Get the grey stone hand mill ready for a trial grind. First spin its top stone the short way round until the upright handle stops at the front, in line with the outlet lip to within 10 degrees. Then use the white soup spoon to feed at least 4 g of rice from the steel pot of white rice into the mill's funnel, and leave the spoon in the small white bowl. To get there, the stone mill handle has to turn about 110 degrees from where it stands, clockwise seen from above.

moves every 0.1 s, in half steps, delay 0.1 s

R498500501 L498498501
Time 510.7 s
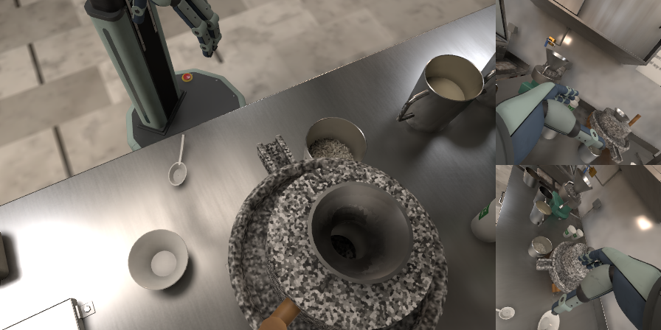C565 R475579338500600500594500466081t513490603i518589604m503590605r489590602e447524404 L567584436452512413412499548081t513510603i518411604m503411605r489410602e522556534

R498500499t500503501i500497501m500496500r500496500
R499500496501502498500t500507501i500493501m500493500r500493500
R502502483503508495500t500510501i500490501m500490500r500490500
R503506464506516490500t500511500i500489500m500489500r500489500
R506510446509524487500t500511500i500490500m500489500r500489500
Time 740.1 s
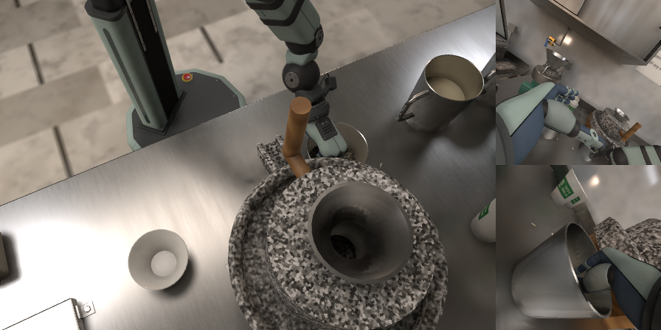C565 R538675337502596473556477420000t513534604i514543605m505538553r491535548e490575372 L568584436452512413412499548081t513510603i518411604m503411605r489410602e521556535

Rr500499501
hold
hold
hold
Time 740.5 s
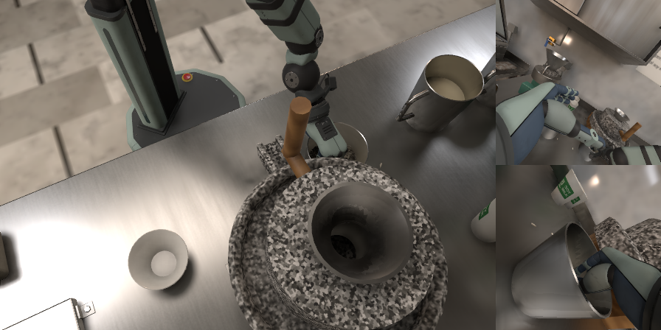C565 R538675337502596473556477420000t513534604i514543605m505538553r491534549e490575372 L568584436452512413412499548081t513510603i518411604m503411605r489410602e521556535

hold
hold
hold
hold
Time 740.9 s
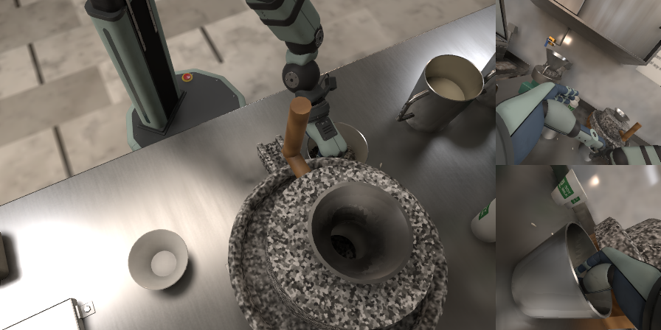C565 R538675337502596473556477420000t513534604i514543605m505538553r491534549e490575372 L568584436452512413412499548081t513510603i518411604m503411605r489410602e521556535

hold
hold
hold
hold
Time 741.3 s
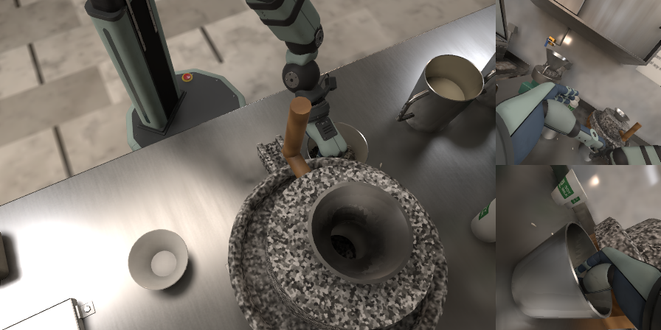C565 R538675337502596473556477420000t513534604i514543605m505538553r491534549e490575372 L568584436452512413412499548081t513510603i518411604m503411605r489410602e521556535

hold
hold
hold
hold
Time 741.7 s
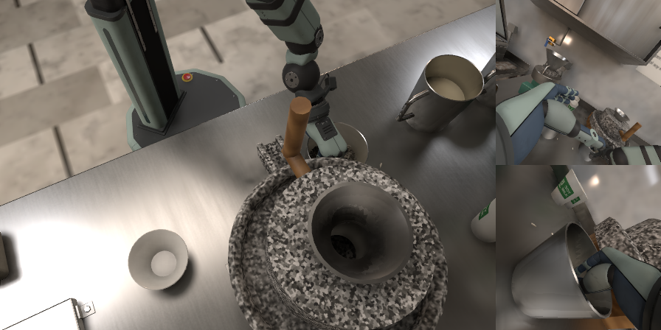C565 R538675337502596473556477420000t513534604i514543605m505538553r491534549e490575372 L568584436452512413412499548081t513510603i518411604m503411605r489410602e521556535

hold
R498498501502502501500
R498496501505506503500
R497494503510514506500
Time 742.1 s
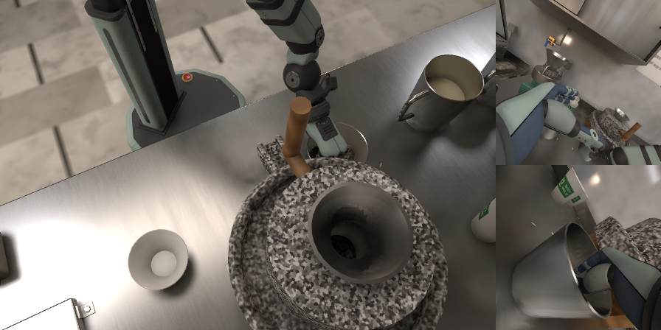C565 R538675337501597474556478420000t513534604i514543605m505538553r491534549e490575372 L568584436452512413412499548081t513510603i518411604m503411605r489410602e521556535

R497492505515522508500
R497490503518526512500
R497490503518526512500
R497486505516526506500
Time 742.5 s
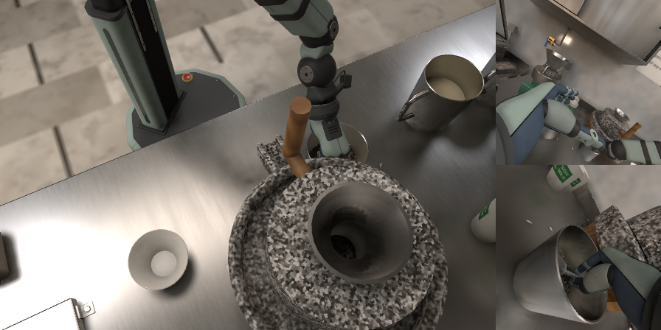C565 R537674338490599486542492410000t513534604i514543605m505538553r491534549e489575372 L568584436452512413412499548081t513510603i518411604m503411605r489410602e521556535

R495484505513526501500
R495482504511526493500r500499501
R495482504508526485500
R494482502507524481500
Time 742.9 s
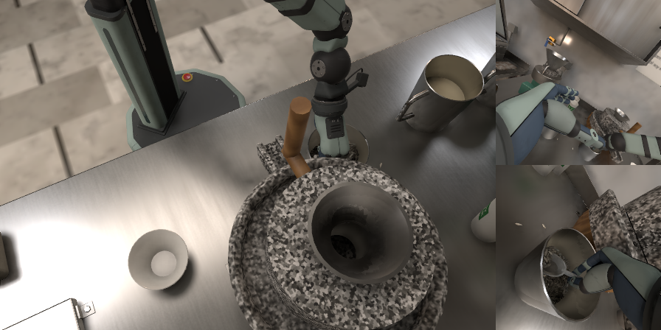C565 R537671339490600498523500403000t512533604i514543605m505538553r491534549e489574371 L568584436452512413412499548081t513510603i518411604m503411605r489410602e521555535

R493484504506522478500r500499501
R492486502506522476500i501493497r500499501
R492486502507522473500
R493486504507518471500
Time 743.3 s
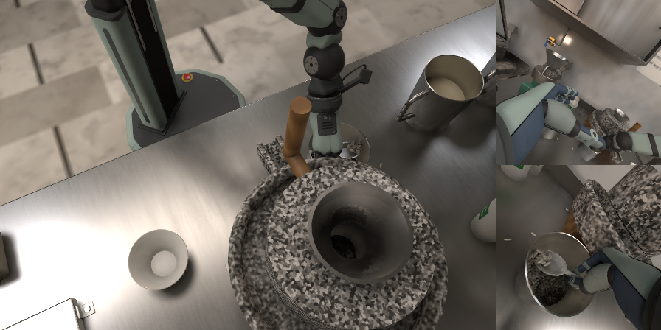C565 R536668340505600503508502400000t513534604i514543605m505538553r491532550e485571367 L567584436452512413412499548081t513510603i518411604m503411605r489410602e521555535

R492488502503516474500r500499501
R494492502503512482500
R496494501501506489500t502510496r501499501
Rr501499501
